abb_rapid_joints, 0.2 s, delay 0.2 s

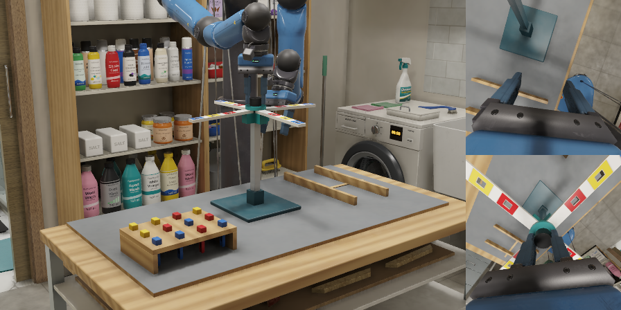R joints -36 66 41 0 -107 -150, 614 170 325, 0 -1 -100, 10 -100 0, 33. L joints 4 -8 135 11 -105 143, 421 196 197, 36 -16 -92, -60 -80 -9, 84. Torso joints 825. Base. Camera 2285 416 612, -95 -18 -26, -18 98 0
T_ROB_R: MoveAbsJ [-35.8,65.6,41.2,-0.2,-107.1,-149.9], vmax, fine, tool0;
T_ROB_R: g_MoveTo 32.5;
T_ROB_L: MoveAbsJ [3.6,-8.3,134.5,11.0,-105.4,143.3], vmax, fine, tool0;
T_ROB_L: g_MoveTo 84.4;
Set_torso [824.5];
Set_base [0.0,0.0,0.0];

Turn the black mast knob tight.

T_ROB_R: MoveAbsJ [-35.8,65.3,41.5,-0.4,-107.2,-102.1], vmax, fine, tool0;
T_ROB_R: g_MoveTo 20.8;
